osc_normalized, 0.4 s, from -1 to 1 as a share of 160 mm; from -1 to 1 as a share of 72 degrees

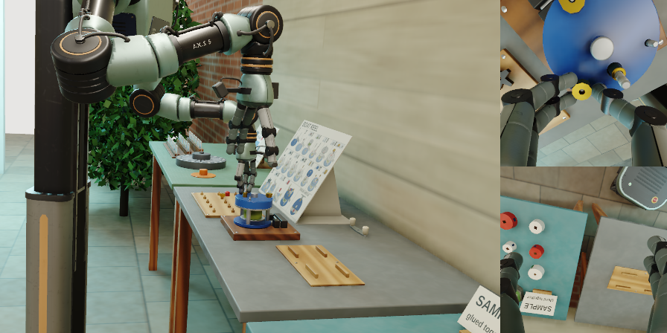R 383 -370 349, 3 0 -100, -50 87 -1, 126, tips 0 -75 146, 12 74 147, -12 74 147. L 349 333 128, 0 0 -100, -37 -93 0, 14, tips 0 16 146, 12 -15 147, -12 -14 147. Base. Camera 407 -1477 519, -2 98 -18, 100 4 7

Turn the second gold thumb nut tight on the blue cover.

[0.000, 0.000, 0.000, 0.000, 0.000, 0.000, -1.00, 0.000, 0.000, 0.000, 0.000, 0.000, 0.000, 0.000, 0.000, 0.000, -0.008, 0.010, 0.001, 0.000, 0.001, -0.630, 1.00, 0.000, -0.042, -0.023, 0.000, 0.028, -0.015, 0.000, 0.019, -0.013, 0.000, 0.000, 0.000]
